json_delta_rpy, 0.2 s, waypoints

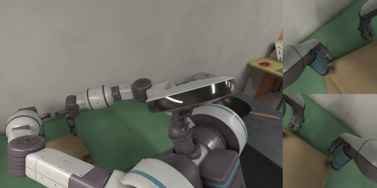R 890 8 61, -33 11 -94, 89 -29 -34, 37, tips 21 30 153, 30 87 155, 6 87 154. L 959 189 61, -34 11 -94, -89 30 35, 32, tips 21 -32 153, 30 -84 155, 6 -84 155. Base. Camera -58 430 962, 55 -65 -53, -76 -65 3

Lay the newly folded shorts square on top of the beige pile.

{"right": {"position": {"x": 1.3, "y": -1.0, "z": 2.8}, "rotation": {"roll": -0.8, "pitch": -2.1, "yaw": 0.0}, "grip": 0.34, "thumb": {"thumb_x": 0.0, "thumb_y": -2.0, "thumb_z": 0.0}, "index": {"index_x": 0.0, "index_y": 1.0, "index_z": 0.0}, "middle": {"middle_x": 0.0, "middle_y": 1.0, "middle_z": 0.0}}, "left": {"position": {"x": 2.7, "y": -1.1, "z": 2.8}, "rotation": {"roll": -0.8, "pitch": -2.1, "yaw": 0.0}, "grip": 0.30, "thumb": {"thumb_x": 0.0, "thumb_y": 1.0, "thumb_z": 0.0}, "index": {"index_x": 0.0, "index_y": -1.0, "index_z": 0.0}, "middle": {"middle_x": 0.0, "middle_y": -1.0, "middle_z": 0.0}}}
